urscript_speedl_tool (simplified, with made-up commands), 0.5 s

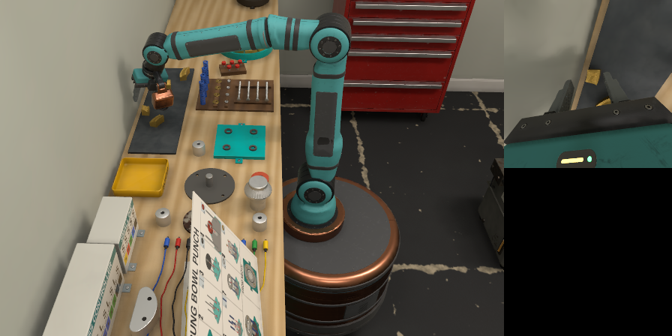R -373 982 1458, -34 93 15, 85 23 48, 56. Camera 1061, 1 67 74, 100 -1 0

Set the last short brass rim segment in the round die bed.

speedl(in_tool([-0.006, 0.002, 0.016, 0.00, 0.00, 0.00]), a=5)
rq_move(125)
